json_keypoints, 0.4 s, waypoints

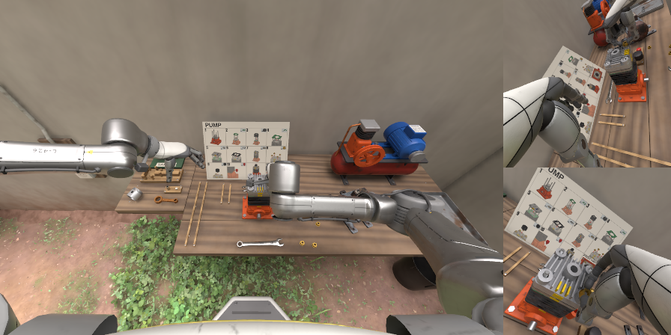R 528 -67 220, 1 2 -100, 100 -7 1, 4, tips 17 37 122, 20 66 123, 7 48 68, -11 47 60. L 548 235 280, 0 0 -100, -62 79 0, 104, tips 9 10 133, 25 -111 135, 7 -113 136, -11 -113 132. Base. Head 0 49. Camera 134 1 781, 66 0 -75, 0 -100 0
{"right": {"points": [526.1, -69.5, 339.7, 516.0, -66.7, 219.5, 539.8, -68.3, 219.9], "thumb": [17.5, 37.1, 121.9], "index": [19.5, 65.8, 123.5], "middle": [7.3, 48.5, 68.0], "ring": [-10.7, 47.0, 60.3]}, "left": {"points": [547.9, 234.9, 399.5, 509.9, 283.5, 279.5, 586.4, 186.3, 279.6], "thumb": [8.7, 10.1, 133.0], "index": [24.7, -111.2, 135.3], "middle": [6.7, -112.7, 135.6], "ring": [-11.3, -113.0, 131.6]}, "base": [0.0, 0.0, 0.000], "head": [0.001, 0.850]}

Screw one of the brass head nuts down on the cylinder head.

{"right": {"points": [527.7, -69.6, 341.3, 518.3, -77.4, 221.0, 540.3, -58.2, 221.6], "thumb": [17.5, 33.2, 121.7], "index": [19.5, 69.4, 123.1], "middle": [7.3, 48.0, 68.4], "ring": [-10.7, 47.1, 60.3]}, "left": {"points": [547.8, 234.5, 399.8, 510.0, 282.9, 279.7, 586.1, 186.2, 279.8], "thumb": [9.2, 9.5, 133.1], "index": [24.7, -112.2, 135.2], "middle": [6.6, -112.6, 135.8], "ring": [-11.3, -113.2, 131.5]}}
